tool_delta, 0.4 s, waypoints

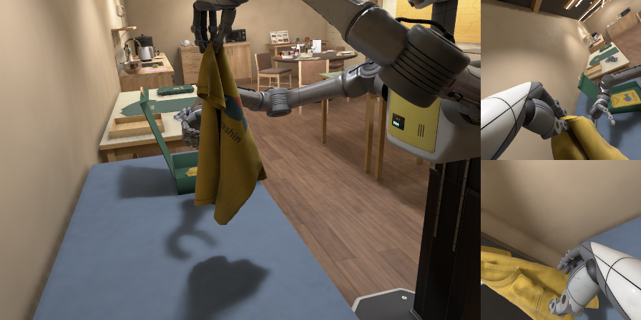R -112 296 1023, 58 5 -81, -80 20 -56, 60, tips 12 13 134, 25 89 136, 6 89 136, -11 89 132. L -69 62 896, -24 94 24, 67 34 -66, 0, tips 17 -43 135, 27 -55 136, 8 -53 136, -11 -51 132. Base. Camera 649, -2 36 93, 100 7 0

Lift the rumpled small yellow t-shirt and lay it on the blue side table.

R500502504502500500488t501506500i500492500m500495500r500495500 L500500500t507454473i490528485m497515491r500500500 B500500500
